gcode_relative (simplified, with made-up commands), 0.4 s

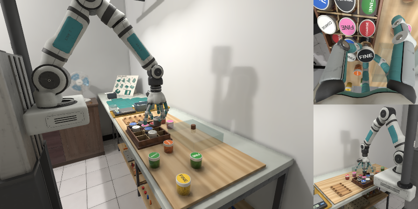R 511 -43 980, 1 0 -100, 62 -79 0, 41, tips 0 -29 147, 90 -29 145, 16 23 147, -17 23 146, -89 -29 145. Base. Camera 138 -745 1264, 45 85 -25, 88 -48 -4

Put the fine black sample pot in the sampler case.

G91 G1 X-0.8 Y0.0 Z-5.6 A0.0 B0.0 C0.0 S26.3
